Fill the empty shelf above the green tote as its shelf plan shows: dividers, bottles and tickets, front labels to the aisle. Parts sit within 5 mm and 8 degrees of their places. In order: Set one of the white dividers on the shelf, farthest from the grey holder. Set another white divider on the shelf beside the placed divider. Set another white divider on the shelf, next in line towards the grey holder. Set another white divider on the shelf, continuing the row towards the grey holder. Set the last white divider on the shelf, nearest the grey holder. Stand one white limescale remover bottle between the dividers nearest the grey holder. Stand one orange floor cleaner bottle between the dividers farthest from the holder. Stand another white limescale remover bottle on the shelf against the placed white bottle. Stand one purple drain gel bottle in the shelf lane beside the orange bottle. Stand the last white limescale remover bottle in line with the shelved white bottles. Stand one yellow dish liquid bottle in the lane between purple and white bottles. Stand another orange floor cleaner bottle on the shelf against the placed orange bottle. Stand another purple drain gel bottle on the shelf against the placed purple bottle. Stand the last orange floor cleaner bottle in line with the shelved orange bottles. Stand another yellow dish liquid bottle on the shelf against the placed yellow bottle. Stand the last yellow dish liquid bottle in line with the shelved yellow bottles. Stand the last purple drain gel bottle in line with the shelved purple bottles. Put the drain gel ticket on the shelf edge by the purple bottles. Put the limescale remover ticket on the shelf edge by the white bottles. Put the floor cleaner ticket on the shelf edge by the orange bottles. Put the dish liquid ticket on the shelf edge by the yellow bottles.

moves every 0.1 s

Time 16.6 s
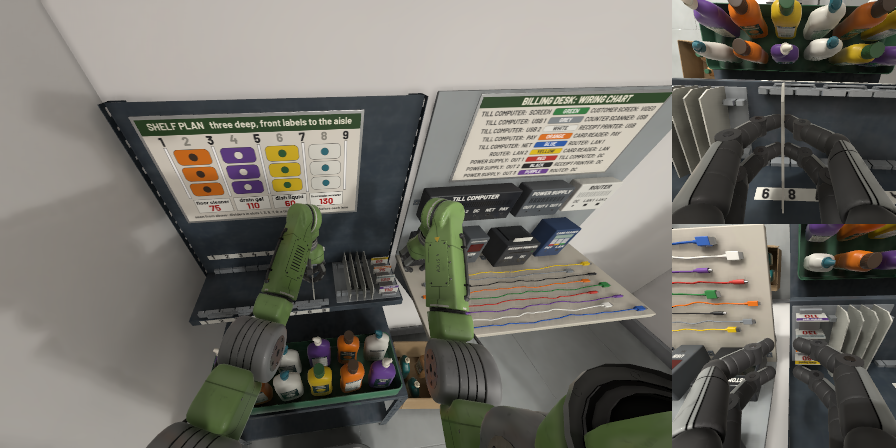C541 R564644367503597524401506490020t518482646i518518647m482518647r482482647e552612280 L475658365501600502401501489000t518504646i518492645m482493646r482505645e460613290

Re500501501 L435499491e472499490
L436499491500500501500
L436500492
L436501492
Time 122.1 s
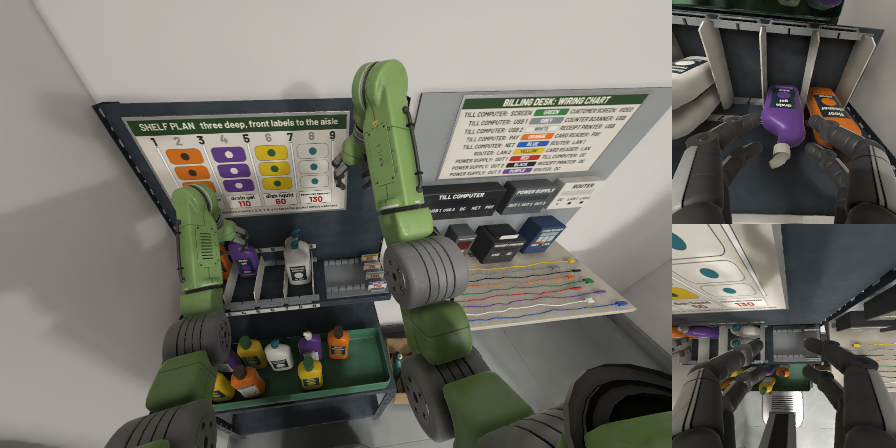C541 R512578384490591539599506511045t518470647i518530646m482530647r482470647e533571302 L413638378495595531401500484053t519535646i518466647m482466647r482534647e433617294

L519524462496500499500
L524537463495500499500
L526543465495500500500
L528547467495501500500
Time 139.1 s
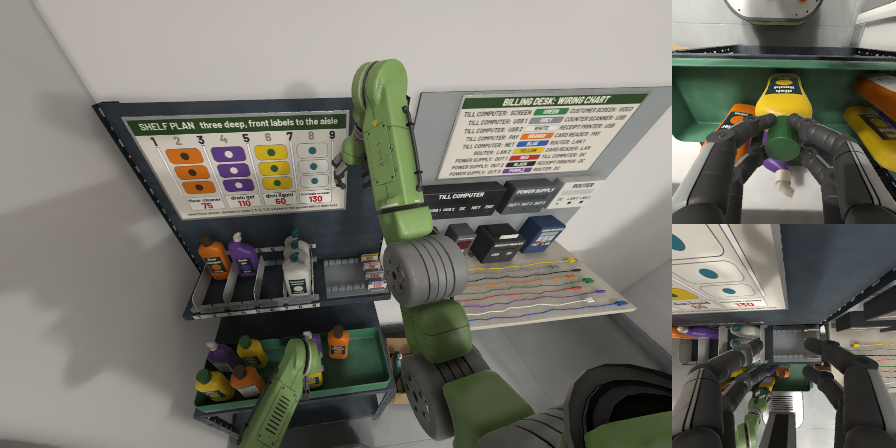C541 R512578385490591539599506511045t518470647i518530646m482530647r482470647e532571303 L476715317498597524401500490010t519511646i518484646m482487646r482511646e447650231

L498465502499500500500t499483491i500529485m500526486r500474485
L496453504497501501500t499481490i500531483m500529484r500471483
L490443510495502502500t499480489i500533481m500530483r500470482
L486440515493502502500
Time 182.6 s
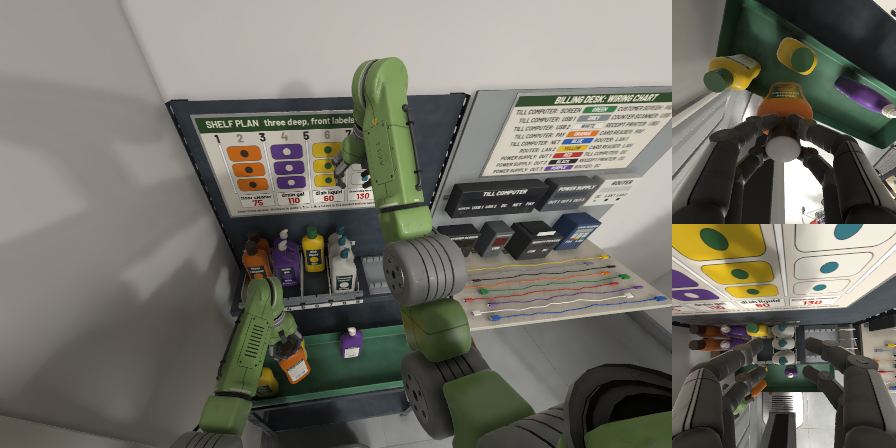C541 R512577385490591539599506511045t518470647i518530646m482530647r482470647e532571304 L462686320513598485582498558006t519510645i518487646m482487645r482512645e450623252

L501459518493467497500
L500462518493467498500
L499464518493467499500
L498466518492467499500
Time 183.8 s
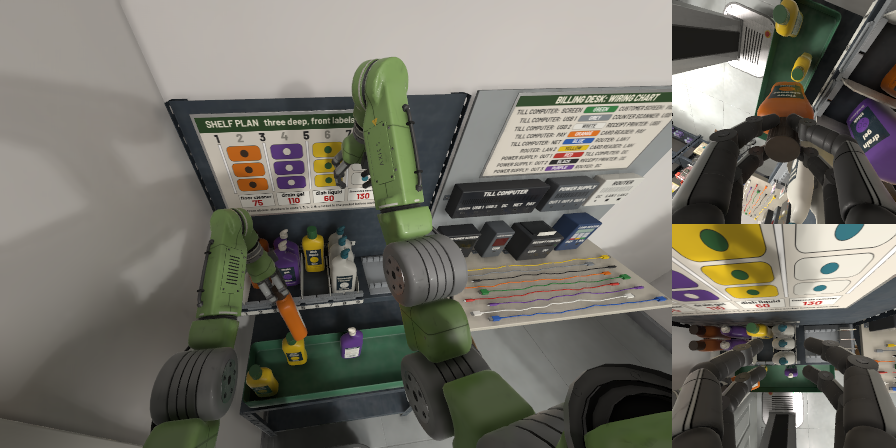C541 R512577384490591539599506511045t518470647i518530646m482530647r482470647e533571303 L457647344531594489455525585006t519510645i518488646m482487646r482512645e445606276

L489472517492468503500
L489471515492469503500
L488469514493469504500
L486468513494469505500
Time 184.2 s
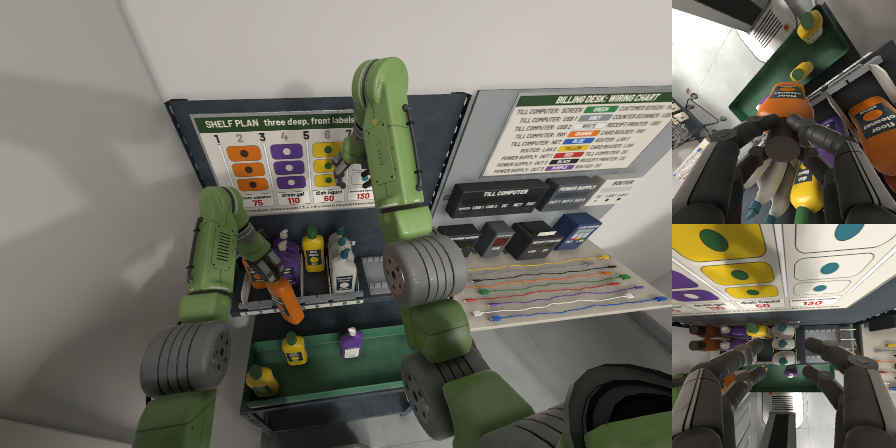C541 R512577384490591539599506511045t518470647i518530646m482530647r482470647e533571303 L452635352531595492421530553006t519510645i518488646m482487646r482512645e443597282

L483467511495469506500
L480466511497469507500
L475470512500471510500t498482490i501531481m501530483r501471484
L470476514502474514500i501531481m501530483r501471484
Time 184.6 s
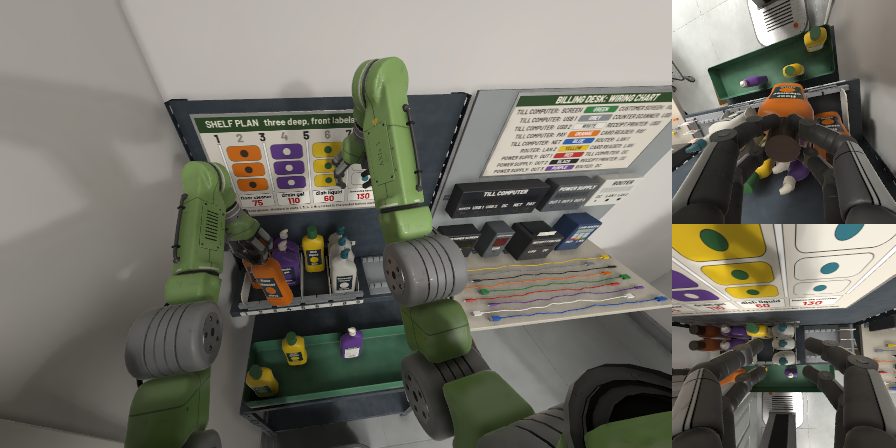C541 R512577384490591539599506511045t518470647i518530646m482530647r482470647e533571303 L443623358522598500403522511006t519510645i518488646m482487645r482512645e441588285

L469487514504481515500i501531481m501530483r501471484
L471495513505487515500i501531481m501530483r501471484e500504508
L480500508504492511500i501531480m501530483r501471484e501503504
L490499504502496507500i501532480m501530483r501471484
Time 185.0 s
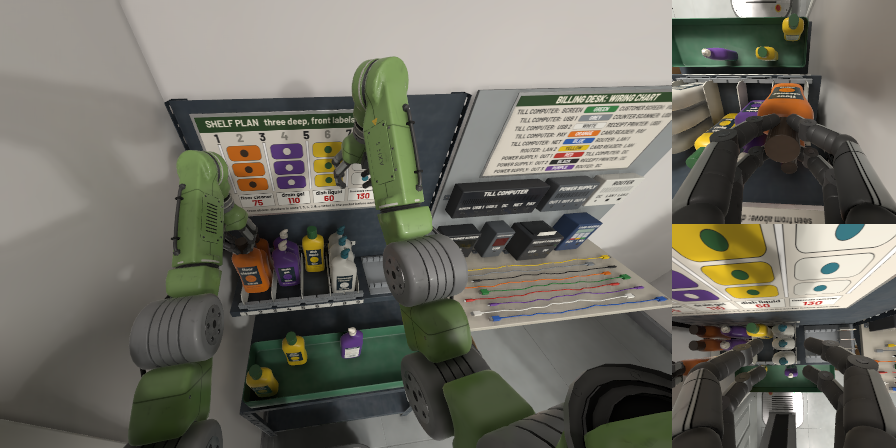C541 R512577384490591539599506511045t518470647i518530646m482530647r482470647e533571303 L430620364502600508401503490006t519510645i518488646m482487646r482512645e441588288

L497499500501499503500i501531481m501531483r501471485
Li501531480m501530483r501471484
Li501531480m501530483r501471484
Li501531480m501530483r501471484
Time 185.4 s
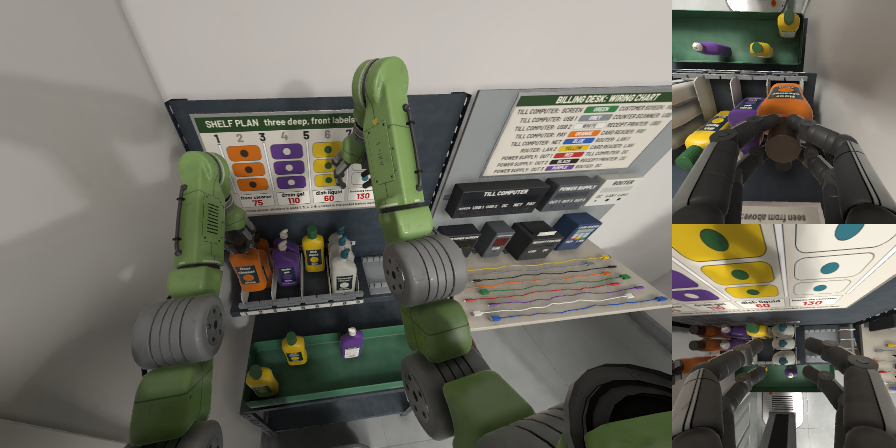C541 R512577384490591539599506511045t518470647i518530646m482530647r482470647e533571303 L429621364499600509401500489006t519510645i518488646m482487645r482512645e441589288

Li501532480m502530483r502471484
Li502532480m502530483r502471484
Li502532480m502530483r502471484
Li502532480m502530483r502471484
Li502532480m502530483r502471484
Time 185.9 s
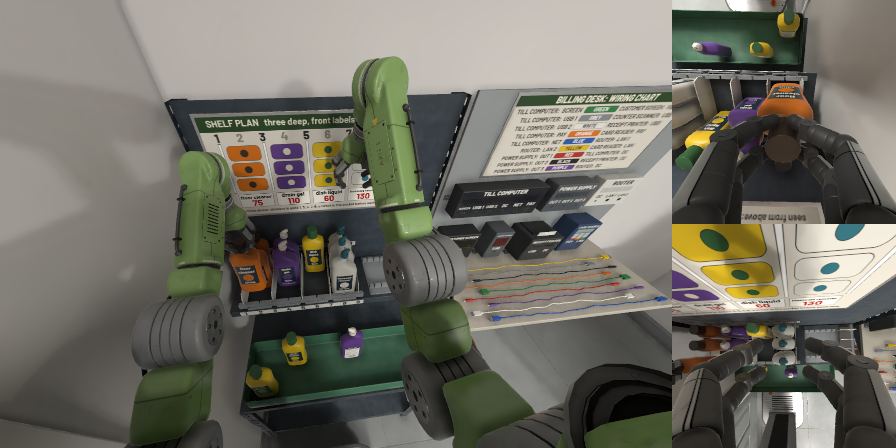C541 R512577384490591539599506511045t518470647i518530646m482530647r482470647e533571303 L429621364499600509401500489006t519510645i518488646m482487645r482512645e441589288

L502497497i502532480m502530483r502471484
Li502532480m502530483r502471484
Li502532480m502530483r502471484
Li502532480m502530483r502471484
Li502532480m502530483r502471484
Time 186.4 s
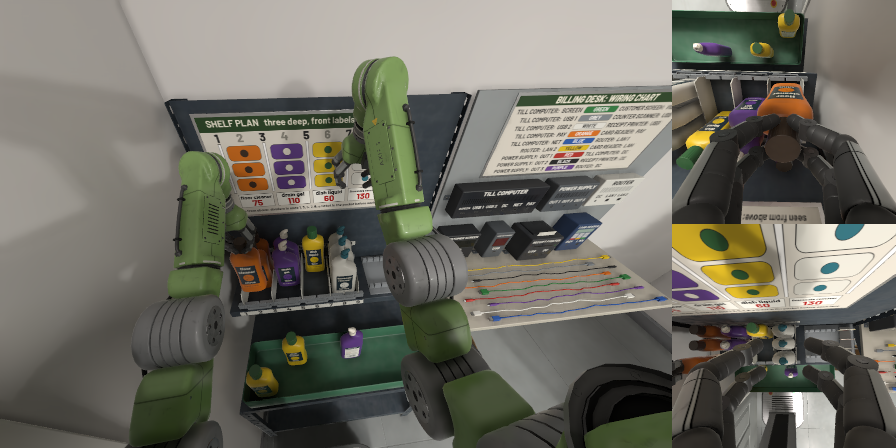C541 R512577384490591539599506511045t518470647i518530646m482530647r482470647e533571303 L430621364499600509401500489006t519510645i518488646m482487645r482512645e441589288

L500502498i502532480m502530483r502471484
L499512498501501498500i502532480m502530483r502471484
L498523499502502497500i502532480m502530483r502471484e496517497
L499530502i502532480m502530483r502471485
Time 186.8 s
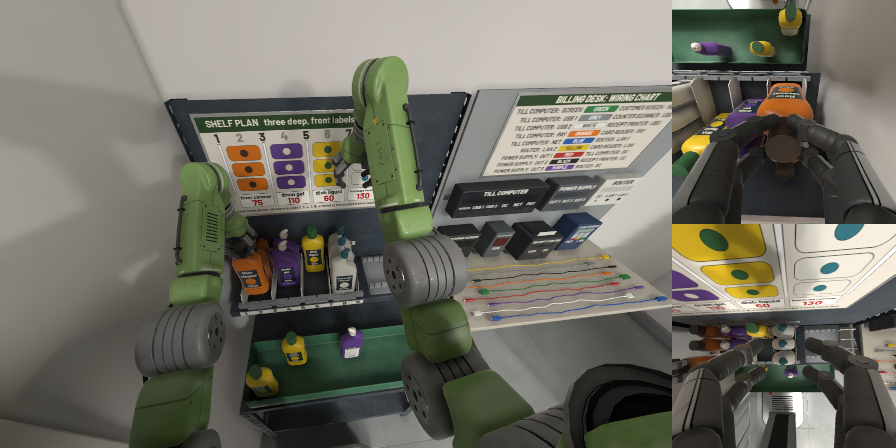C541 R512577384490591539599506511045t518470647i518530646m482530647r482470647e533570303 L429628364502599510400503491006t519510645i518488646m482487645r482512645e440593287

L500532502i502532480m502530483r502471485
L501530501i502532480m502530483r502471485
L501524500i502532480m502530483r502471484
L501515499i502532480m502530483r502471484
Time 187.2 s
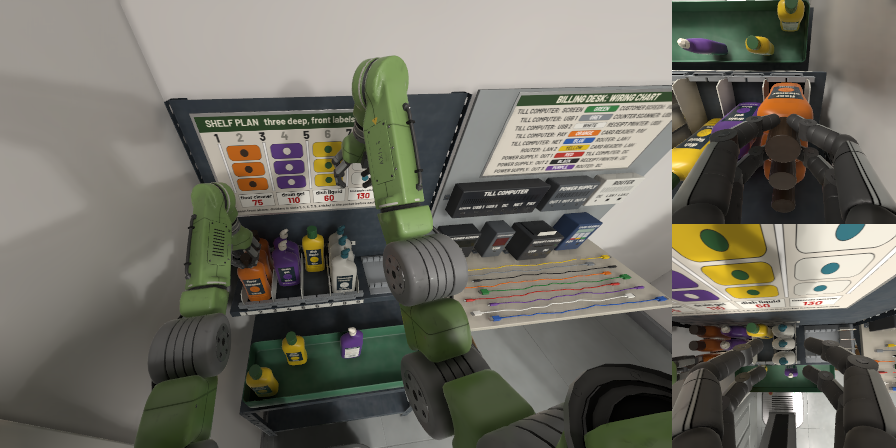C541 R512577384490591539599506511045t518470647i518530646m482530647r482470647e533570303 L429640366502599510400503491006t519510645i518488646m482487645r482512645e440602286

L501507498i502532480m502530483r502471484
Li502532480m502530483r502471484
Li502532480m502530483r502471484
Li502532480m502530483r502471484
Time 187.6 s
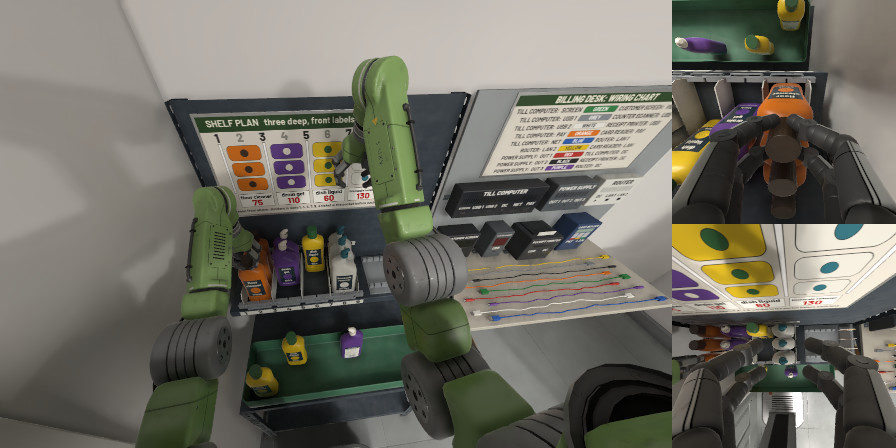C541 R512577384490591539599506511045t518470647i518530646m482530647r482470647e533570303 L429642366502599511400503491006t519510645i518488646m482488645r482512645e440604286

L500500499i502532480m502530483r502471484
L500501499t499490496i501517492m501516493r501484494
Lt500501500i500501500m500501500r500499500
L501500498i500499500m500499500r500501500
Lt500501500i500499500m500499500r500501500
Lt500501500i500499500m500499500r500501500
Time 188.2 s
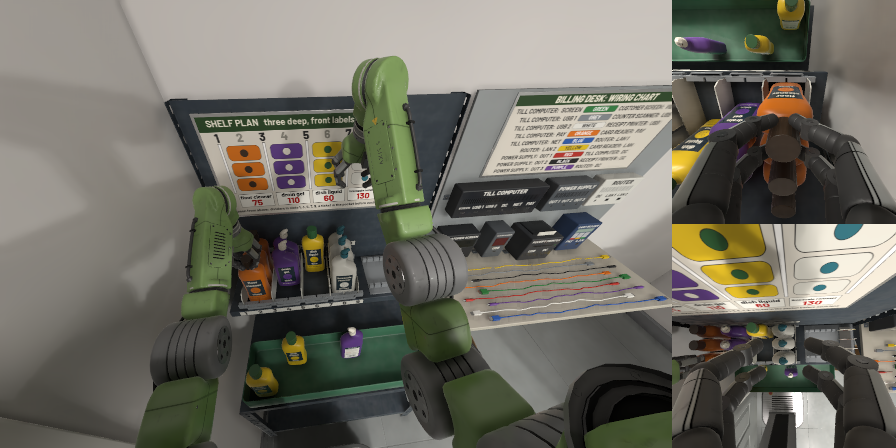C541 R512577384490591539599506511045t518470647i518530646m482530647r482470647e532570303 L429642366502599511400503491010t519512646i518486646m482485646r482514646e440604287

Lt500502500i500498500m500498500r500502500
Lt499510500i500491500m500492500r500509500
Lt499512500i500490500m500490500r500510500
Lm500491500r500509500
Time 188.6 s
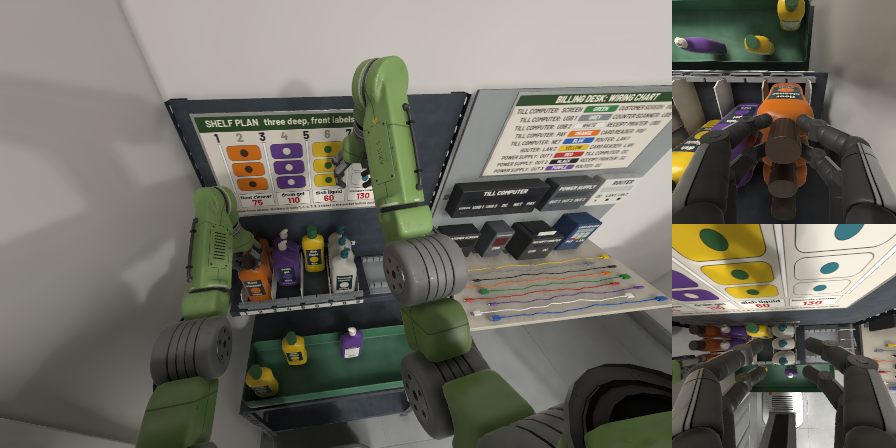C541 R512577384490591539599506511045t518470647i518530646m482530647r482470647e532570303 L429642366502599511400503491029t519523646i518478646m482477646r482522646e440604286

Lt500503501i500497501m500497501r500503501
Lt500499501i500500501m500501501r500499501
R504503498t500501500m500499500r500502500 L500493498t500503500i500497500m500498500r500502500
R510510499499500499500t500507498i500491498m500490497r500511497e505503498 L500483498t500503500r500503500e499495502
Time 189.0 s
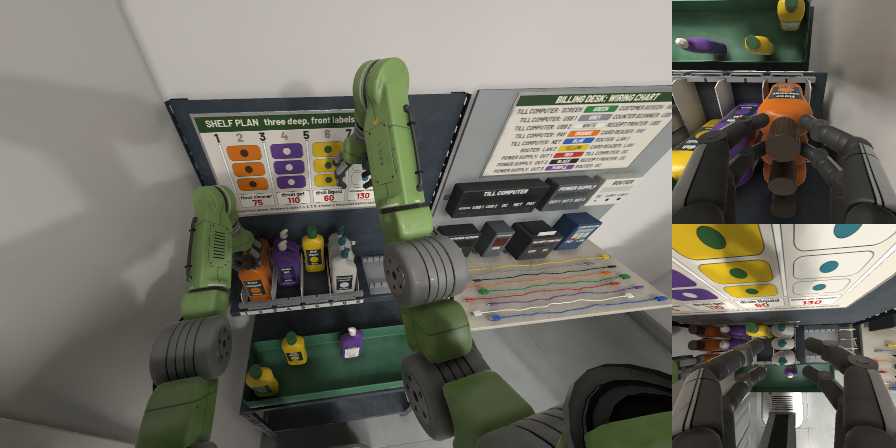C541 R513578384490591539599506511044t518470647i518530646m482529647r482471647e533571303 L429640366502599511400503491034t519525646i518475647m482475647r482525646e440603286

R520521500498501498500t500502500i500498500m500498500r500503500e509508497 L501474498
R530531500497501497500t500505499i500494499m500493498r500507498 L502470496
R535538499497501497500t500499501i500501501m500503501r500497501 L503476490500499500500
R535538499498501497500i500501501 L504489480500498500500e503493486
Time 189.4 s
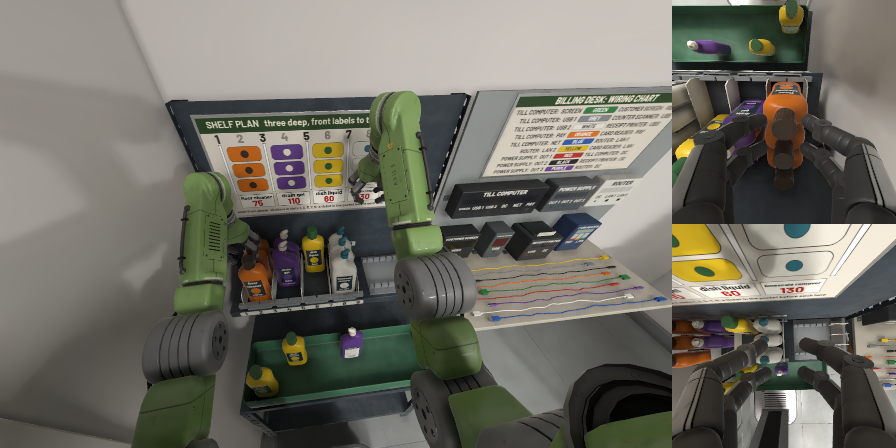C541 R525592384494593536600503509035t518474646i518525646m482525646r482476646e538578300 L429631363502599511401503490037t519527646i518473646m482473646r482527647e440598286

R529531499r500496501 L506507470500497501500e506506472
R520522499500501499500 L507524461500496502500
R511512498 L507538457500495503500
R505504498 L506547456500494502500
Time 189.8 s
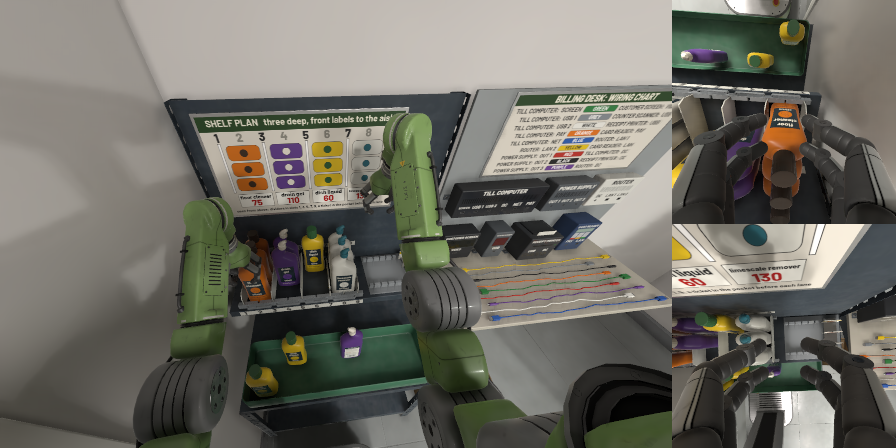C541 R532599385495593535600502509038t518473647i518527647m482527646r482474646e541585299 L431639350499599512401501485037t519527646i518473646m482473646r482527647e443605271

R501501499500500499500 L505552458500493502500
L504554460500493502500
L504554461500493501500
L504554461500493501500
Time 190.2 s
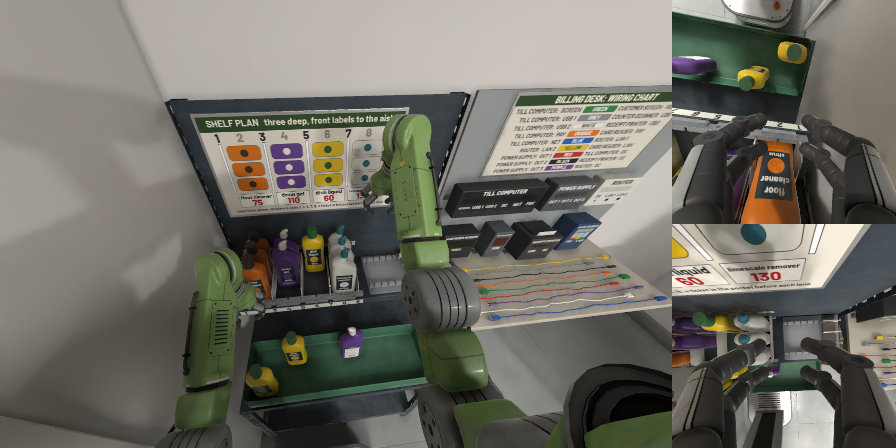C541 R532600385496594535600501509038t518473647i518527647m482527646r482473646e542585300 L433664332495599513404498474037t519527646i518473646m482473646r482527647e447622252

L503554462500493501500
R500499498 L502554463500493501500
L501555464500493500500
L499554467500494499500
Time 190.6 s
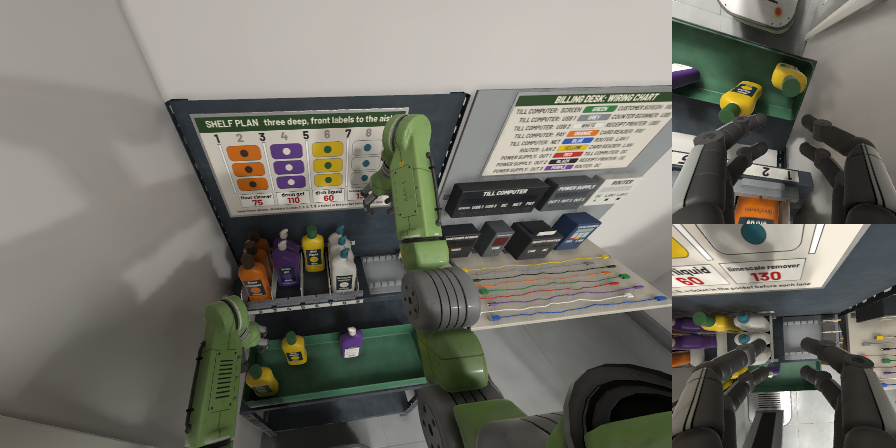C541 R532600385496593535600501509038t518473647i518527647m482527646r482473646e541585300 L434687317493599513407498464037t519527646i518473646m482473646r482527647e449633235

L498549473500495499500
L498541482500497498500
L498529490501498498500
L499517495
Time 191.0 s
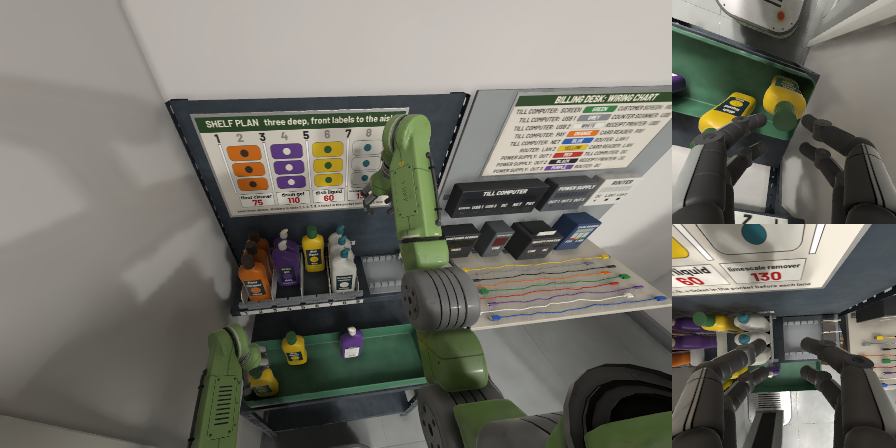C541 R532600385496593535600501509038t518473647i518527647m482527646r482473646e541585300 L433703310495599512408500460037t519527646i518473646m482473646r482527647e451638227

L500507498
L500502499
hold
hold
hold
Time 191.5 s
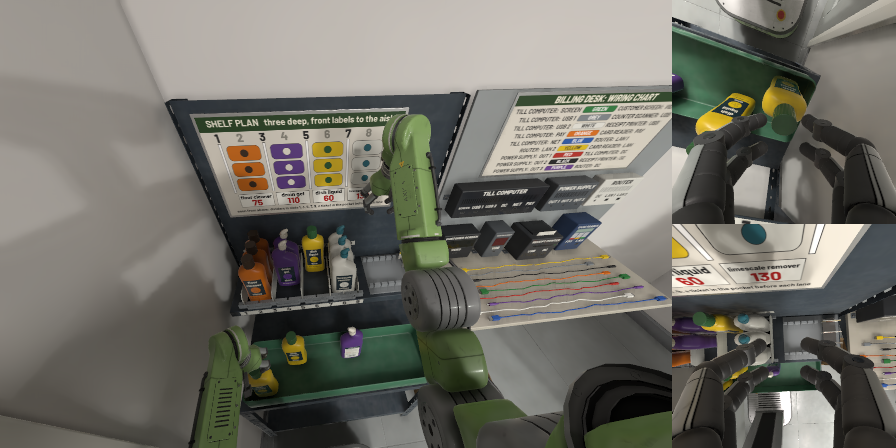C541 R532600385496593535600501509038t518473647i518527647m482527646r482473646e541585300 L433704310495599513408500460037t519527646i518473646m482473646r482527647e451638226

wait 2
L500500500
hold
Le499504503
hold
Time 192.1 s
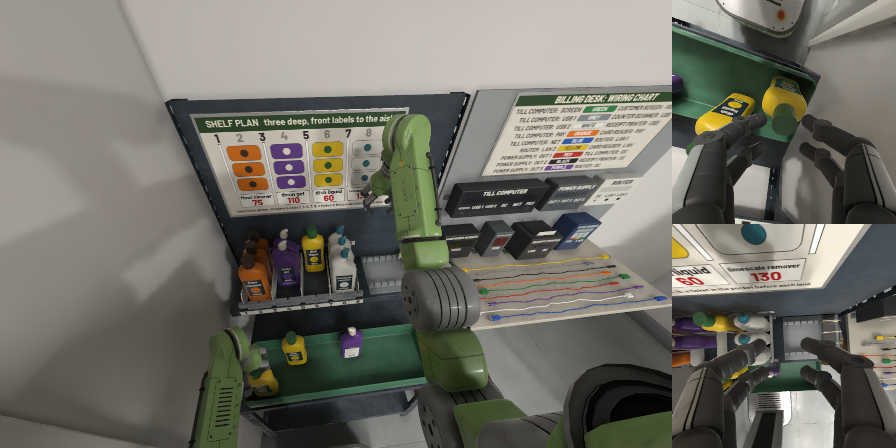C541 R532600385496593535600501509038t518473647i518527647m482527646r482473646e541585300 L433704310495599513408500460037t519527646i518473646m482473646r482527647e451638226

hold
L499508500t500498500i500502500m500502500r500497500
L499516501t500495500i500505500m500504500r500495500
L499522500m500504500r500495500
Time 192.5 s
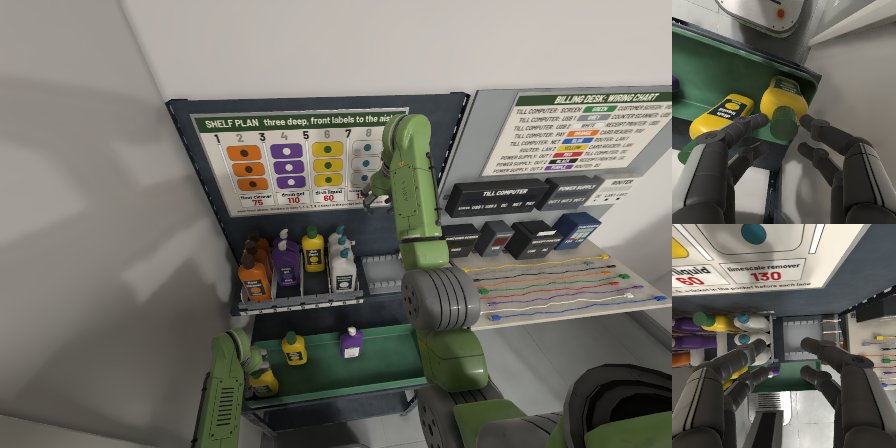C541 R532600385496593535600501509038t518473647i518527647m482527646r482473646e541585300 L433708311495599513408500460031t519523646i518476646m482476646r482524647e451640227

L499522500t500496500i500505500m500504500r500495500
L500518499t500496500i500505500m500504500r500495500
L500511499t500496500i500505500m500504500r500495500
L500505499t500496500i500505500m500504500r500495500
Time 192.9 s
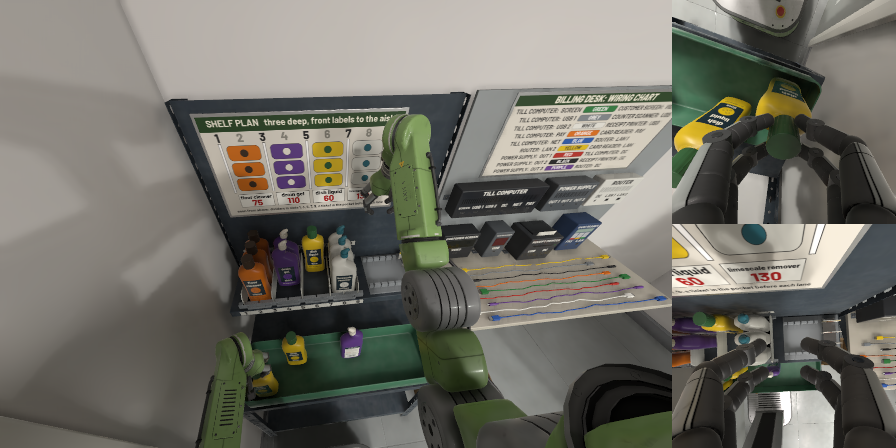C541 R532600385496593535600501509038t518473647i518527647m482527646r482473646e541585300 L433715311495599512408500460021t519518646i518482646m482480646r482518647e451641228

Lt500496500i500505500m500504500r500495500
Lt500496500i500500501m500504500r500495500
Lt500501500i500499500m500504500r500495500
Lt500501500m500504501r500500499
L500498499t500495498i500509497m500506498r500493497
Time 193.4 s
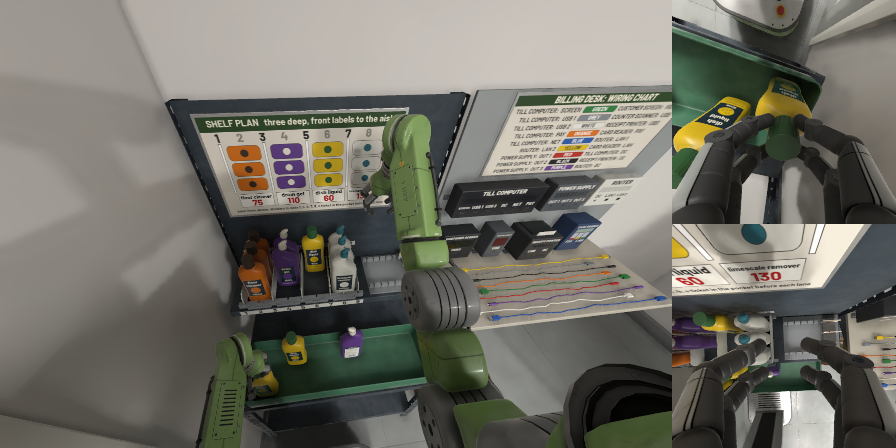C541 R532600385496593535600501509038t518473647i518527647m482527646r482473646e541585300 L433715311495599513408500460019t519517647i518482647m482484647r482515647e450641228

L500490499t500487495i500519493m500516493r500483492
L501479500t500482492i500526488m500523488r500475488
L503465503499500501500t499481491i500528486m500524487r500474486
L506454505498501501500t499479490i500531484m500523488r500476487
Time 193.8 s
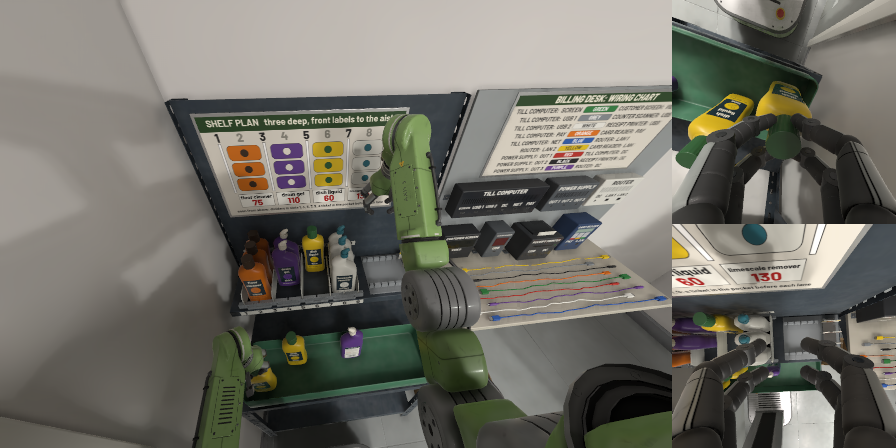C541 R532600385496593535600501509038t518473647i518527647m482527646r482473646e542585300 L433706312494599512408499460014t519514646i518484646m482491644r482508644e451640227

L512446510496503501500t499477489i500534481m500522488r500476487
L518442516494505500500t499477488i500535480
L522441522493506499500i500534481
L524443525492505499500
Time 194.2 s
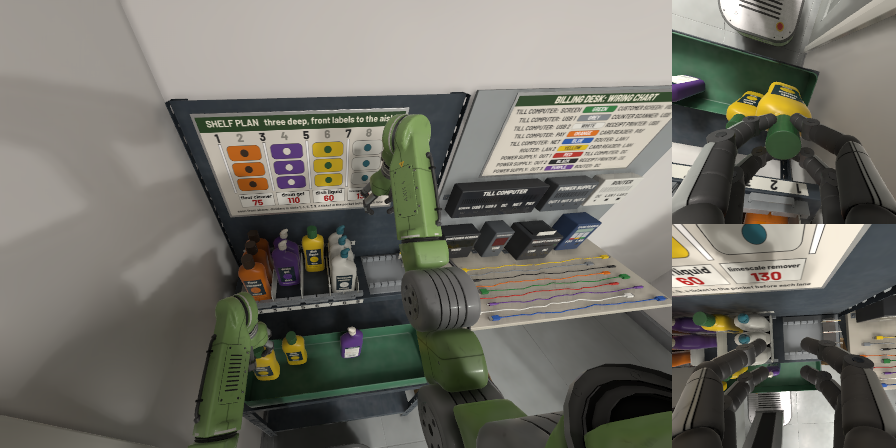C541 R532600385496593535600501509038t518473647i518527647m482527646r482473646e541585300 L441683319495600504406496467013t520513646i518484646m482492644r482507644e449634238

L525444527492505499500
L525444529493505498500
L526447531495504498500
L526450534497502498500m500520490r500478488
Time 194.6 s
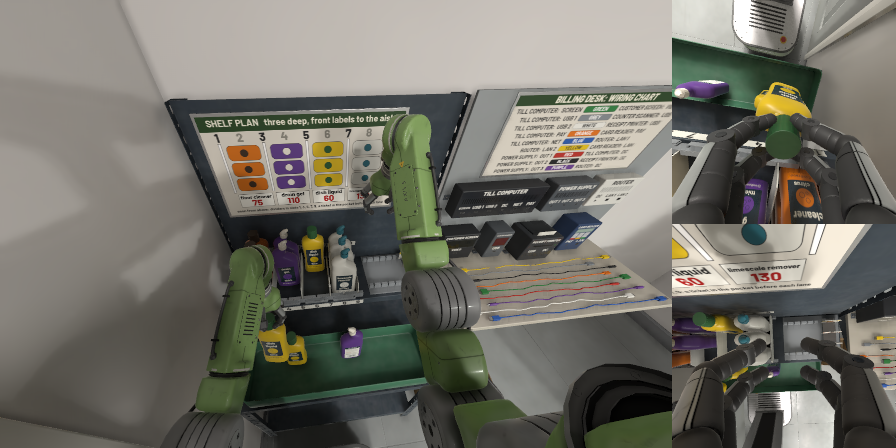C541 R532600385496593535600501509038t518473647i518527647m482527646r482473646e541585299 L451662331496600496404495473013t520513646i518484646m482492644r482507644e450621256

L526452537499500498500
L526454539500498498500
L525454537501496498500
L525451534501495498500
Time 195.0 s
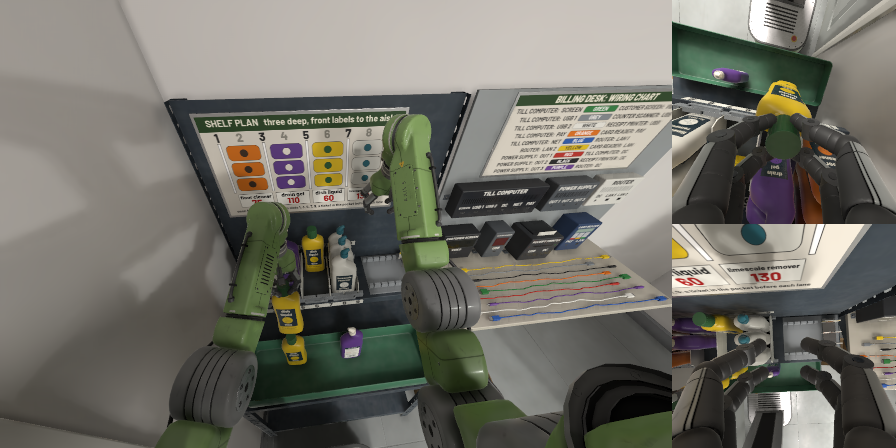C541 R532600385496593535600501509038t518473647i518527647m482527646r482473646e541585299 L462643347499600495405497469013t520513646i518484646m482492644r482507644e453606274

L524448531502495499500
L524448529502494499500i501535480m501519490
L523452532503494500500
L523459536504495500500
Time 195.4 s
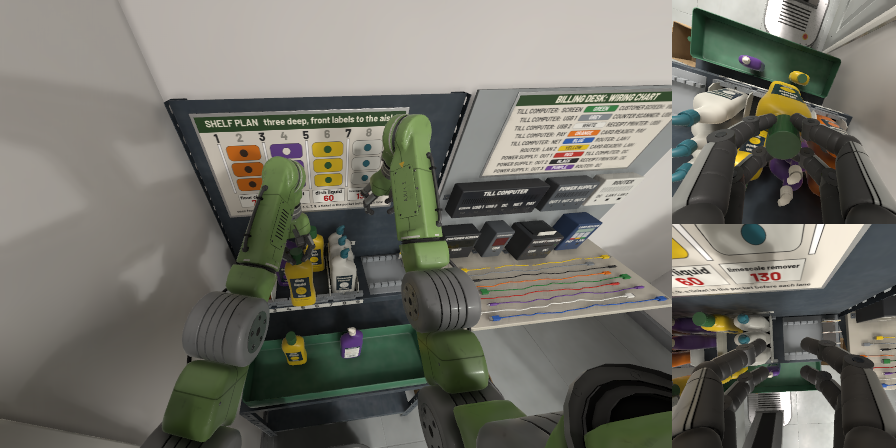C541 R532600385496593535600501509038t518473647i518527647m482527646r482473646e541585299 L472624361499600497408498462013t520513646i518484646m482492644r482507644e458588289

L520474543506497501500
L517488547507498501500e513491537
L512498542507499501500
L509501533507499501500t498477487i501535479m501518491r501479488
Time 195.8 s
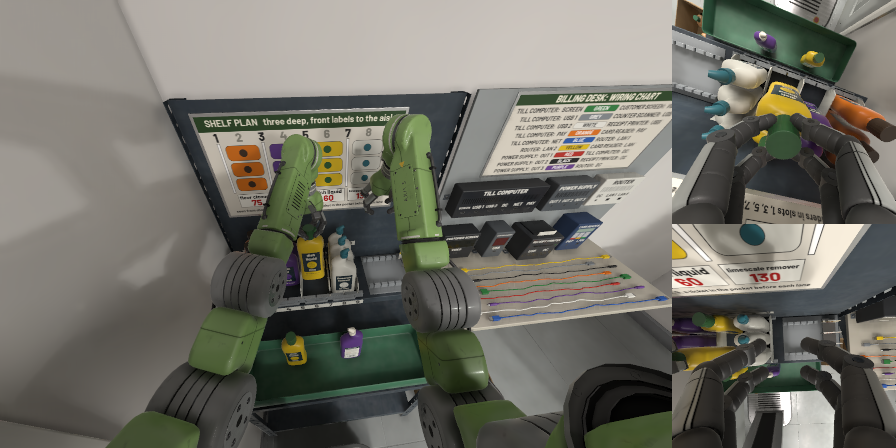C541 R532600385496593535600501509038t518473647i518527647m482527646r482473646e541585298 L478620379497600503409499459013t520513646i518484646m482492644r482507644e464582303

L504501520506499501500
L501499509
L500499502503500500500
Li501535479m501518491r501479489
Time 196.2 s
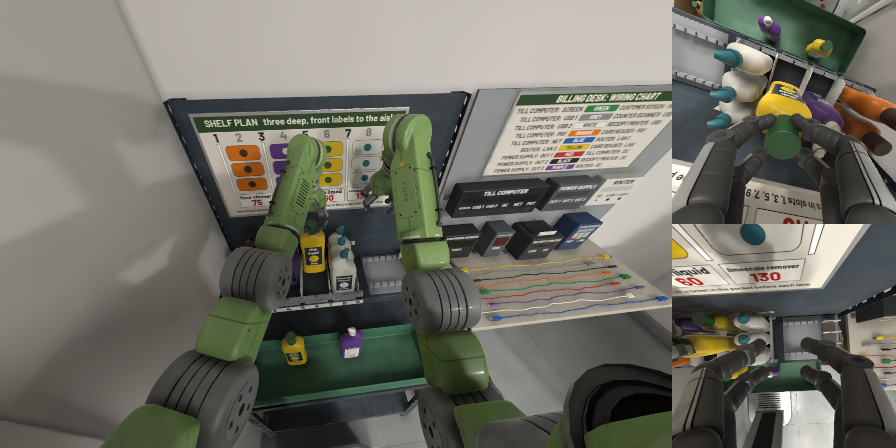C541 R532600384496593535600501509038t518473647i518527647m482527646r482473646e541585298 L479620384496600508409499458013t520513646i518484646m482492644r482507644e466583308

hold
Li501535479m501518492r501479489
Li501536478m501518491r501479488
Li501536479m501519491r501479489
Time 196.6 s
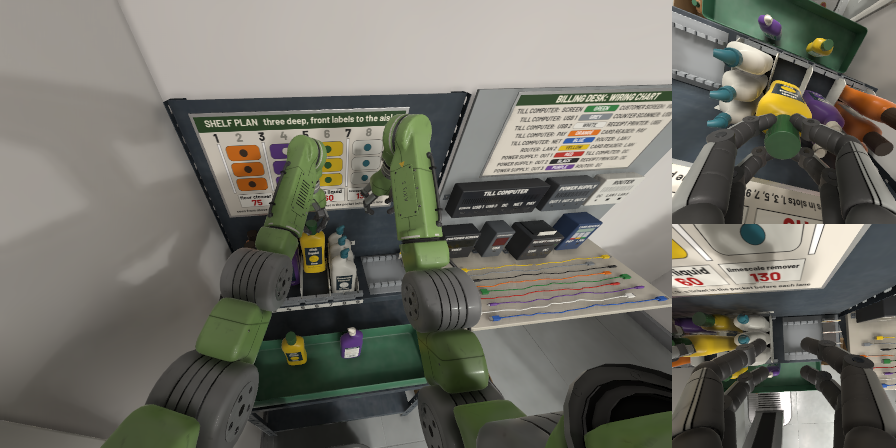C541 R532600385496594535600501509038t518473647i518527647m482527646r482473646e541585298 L479621384496600508409500458013t520513645i518484646m482491644r482506644e466583307

Li501536479m501519491r501479489
Li501536478m501518491r501479489
L499497496i501536478m501518491r501479488
L498496495i501536478m502518491r501479488
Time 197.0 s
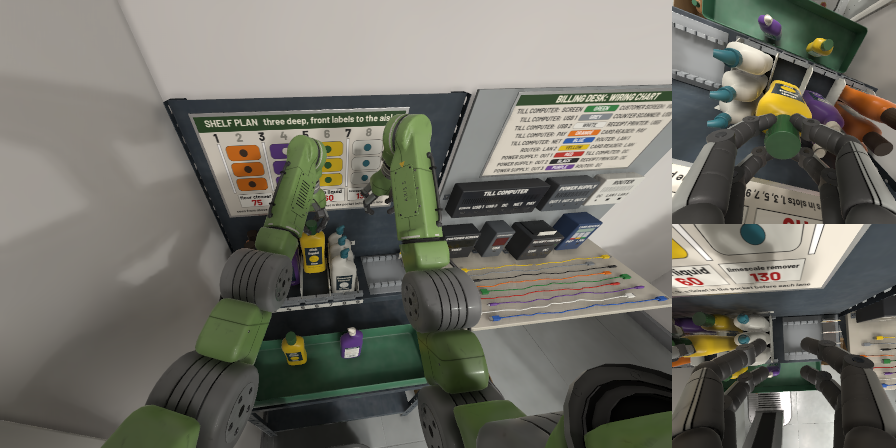C541 R532600385496593535600501509038t518473647i518527647m482527646r482473646e541585299 L479620384496600508409500458013t520513646i518484646m482491644r482507644e466583307

Li501536478m502518491r501479489
Li501536478m502518491r502480489
Li501536478m502518492r502480489
Li501536478m502518492r502480489
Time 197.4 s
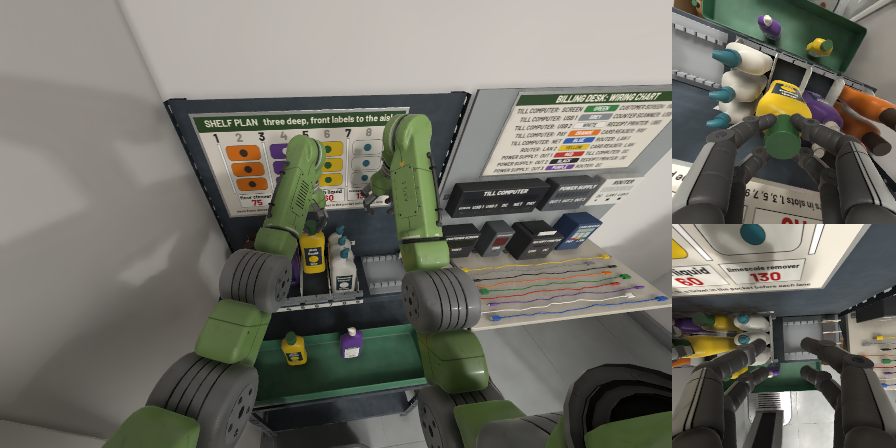C541 R532600385496593535600501509038t518473647i518527647m482527646r482473646e541585299 L479620384496600508409500458013t520513645i518484646m482491645r482507644e465583307

L499500498500501500500i501536478m502518492r502480489
L497509500501502499500i502536477m502518491r502480489
L496519501501502499500i502536477m502518491r502480489
L497529500501501499500i502536477m502518491r502480489
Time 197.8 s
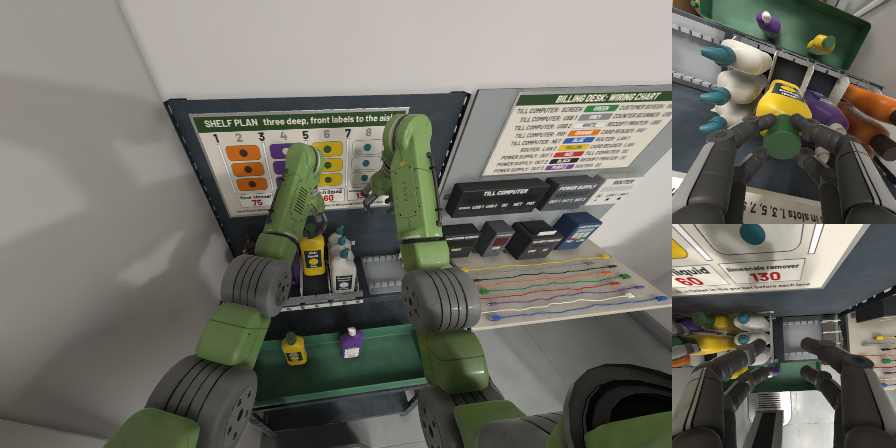C541 R532600385496593535600501509038t518473647i518527647m482527646r482473646e541585299 L478626385497600509408501460013t520513645i518484646m482492645r482507644e465587307

L498533500i502536477m502517491r502480489
L499531500i502536477m502517491r502480489e499517499
L499524500i502536477m502517491r502480489
L499517500i502536477m502517492r502480489
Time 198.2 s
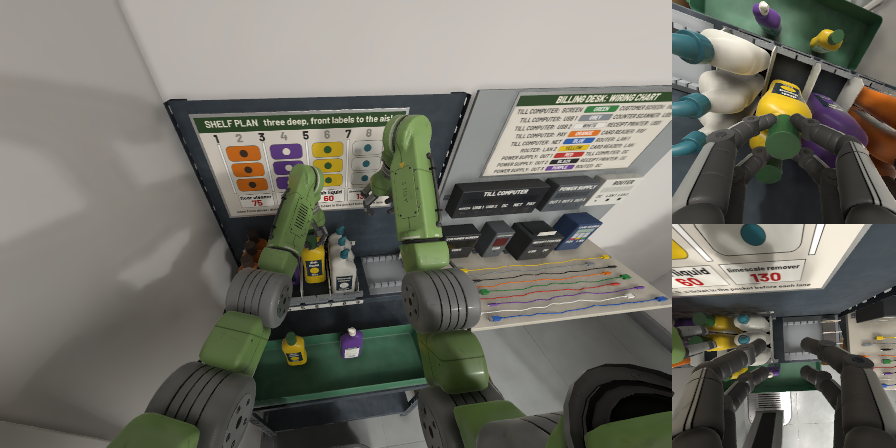C541 R532600385496593535600501509038t518473647i518527647m482527646r482473646e541585298 L478640386497600509408501460013t520513646i518484646m482492645r482507644e464596306

L499510499t498476487i502536477m502517492r502480489
L499502499i502536477m502517492r502480489
Li502536477m502517492r502480489
Li502536477m502517492r502480489
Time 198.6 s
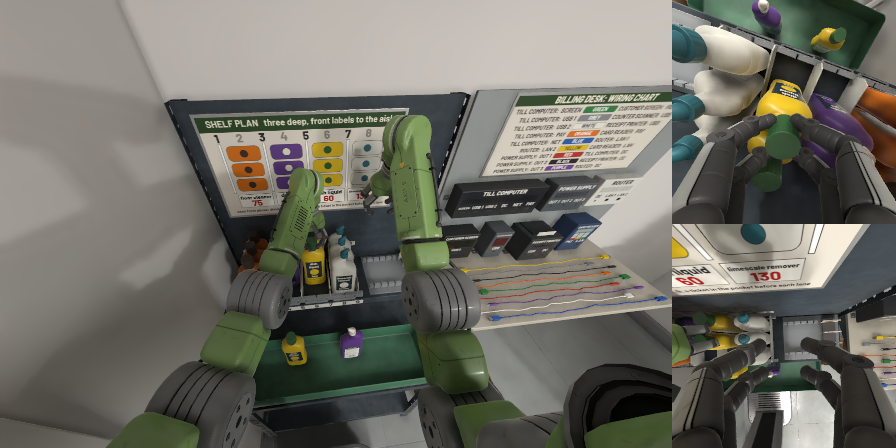C541 R532600385496593535600501509038t518473647i518527647m482527646r482473646e541585299 L478642387498600509408501460013t519513646i518484646m482492645r482507644e464597307

Li502537477m502517492r502480489
L500501499t499484492i501526487m502511495r501487494
Lt500496499i500507498m500503499r500497499
L499500498t500501500i500499500m500499500r500501500
Lt500501500i500499500m500499500r500501500
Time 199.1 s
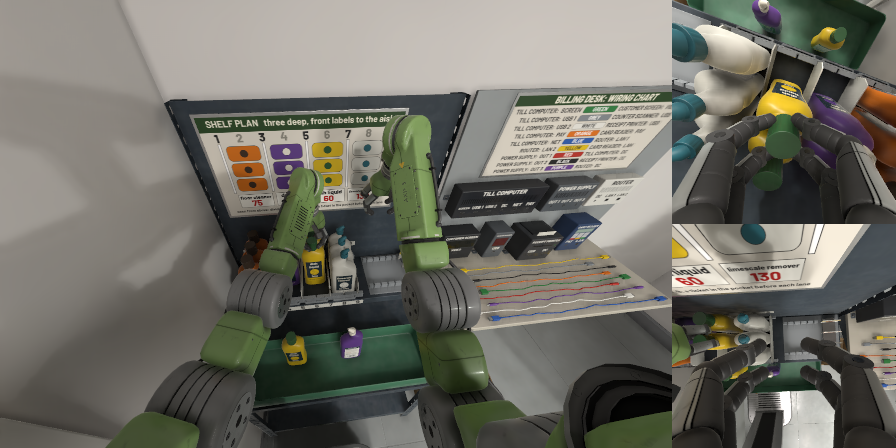C541 R532600385496593535600501509038t518473647i518527647m482527646r482473646e541585299 L478641387498600509408501460016t520515646i518483647m482491645r482508645e464597307

L499501498t499501500i500499500m500498500r500501500
Lt499502500i500499500m500497500r500502500
Lt499507500i500494500m500489501r500511501
Lt499508500i500493499m500486501r500516501
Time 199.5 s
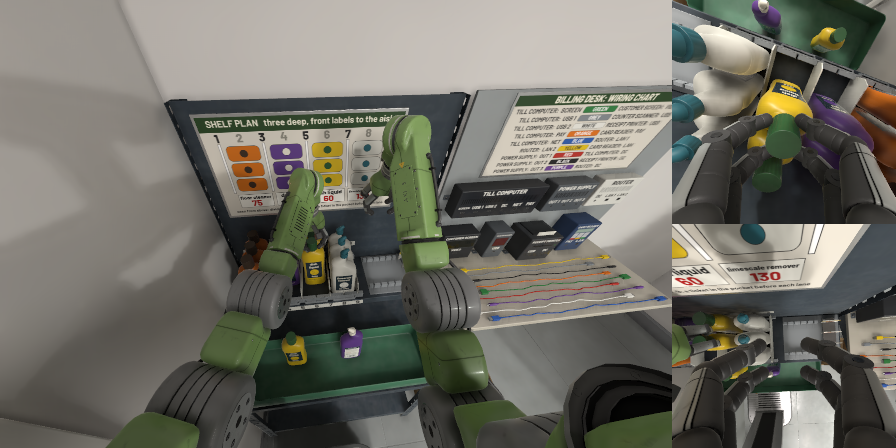C541 R532600385496593535600501509038t518473647i518527647m482527646r482473646e541585299 L478642387497600509408501460026t519521646i518478647m482484645r482514645e464597307

Lt499508500m500489501r500514501
Lt499502500i500499500m500495501r500506501
Lt500499501i500502501m500499501
Lt500497500
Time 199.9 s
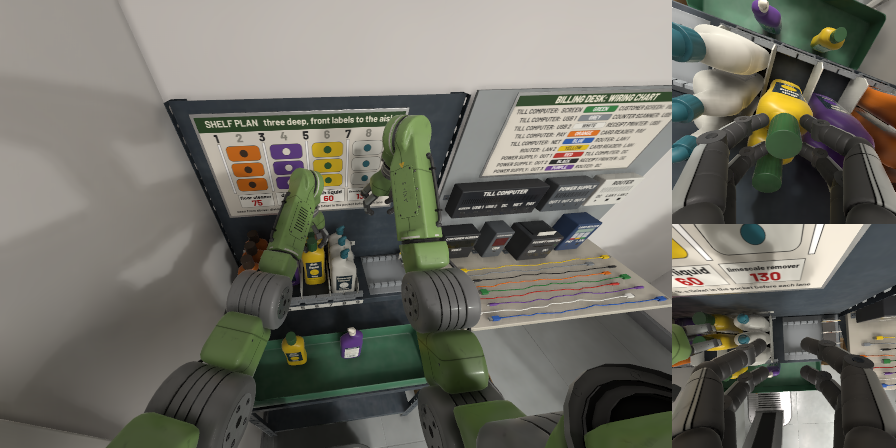C541 R532600385496593535600501509038t518473647i518527647m482527646r482473646e541585299 L478642386498600509408501460032t518524647i518476647m482476647r482523646e464598307

hold
Lt500499500
L500499499
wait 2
L499499498
hold
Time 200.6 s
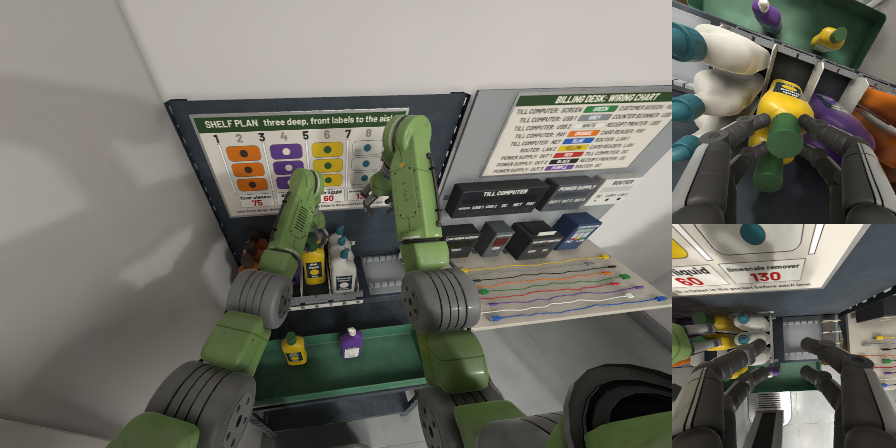C541 R532600385496593535600501509038t518473647i518527647m482527646r482473646e541585299 L478642387497600509408501460029t519523647i518477647m482477647r482523647e464597307

R496502495500504501500 L499492498
R492507491499509503500 L499483498
R487515485498516506500 L498475497
R482521481497523508500 L497470496
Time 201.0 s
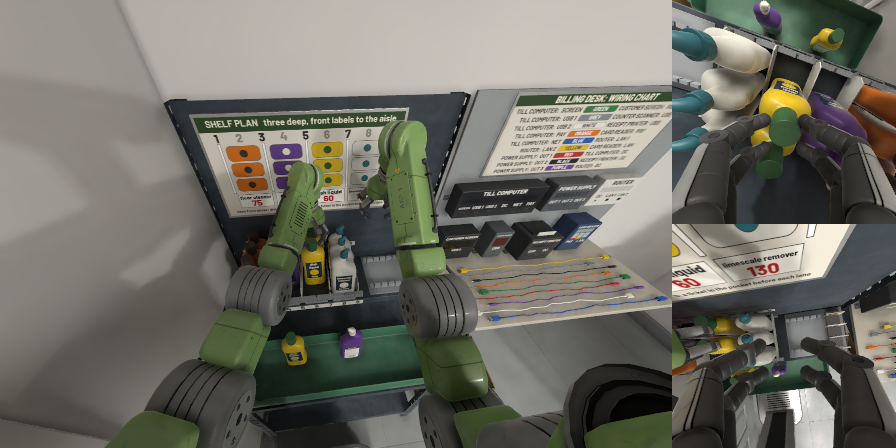C541 R529604382496594535600506496038t518473647i518527647m482527646r482473646e540589297 L478636386498600509408501460029t519523647i518477647m482477647r482523647e464594307

R478525477495528509500 L489472493501500500500
R477526476495530509500 L477477489502500501500
R476527476495530509500 L463485484503500501500
R475528476495530509500 L451489480505500501500
